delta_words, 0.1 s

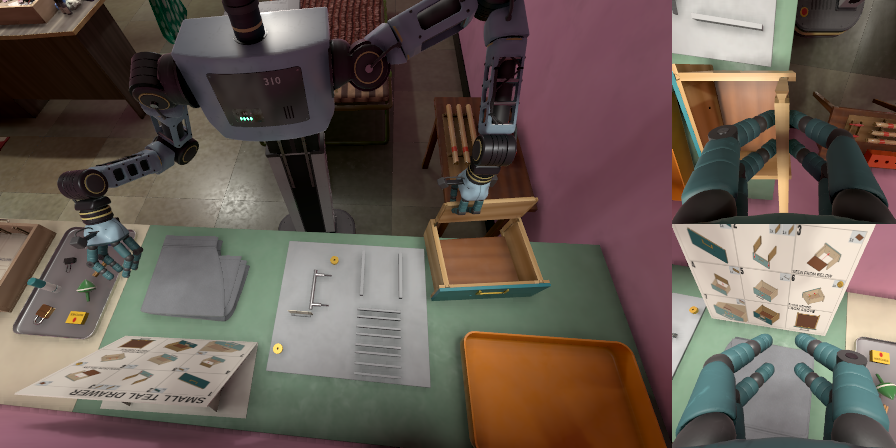R -581 684 255, 8 77 -64, -99 0 -12, 22, tips 18 -19 131, 19 19 131, -19 19 131, -19 -19 131. L 300 726 438, -1 100 0, -3 0 100, 5, tips 19 9 130, 19 -12 130, -19 -11 130, -19 10 130. Base. Camera 947, -5 88 47, 100 6 0

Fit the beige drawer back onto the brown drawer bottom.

R near 1 tipaway 0 open 1t500500500i500500500m500500500r500500500 L right 2 down 15 away 1 tipaway 0 close 5t500477487i500536476m500536474r500465475 B500500500
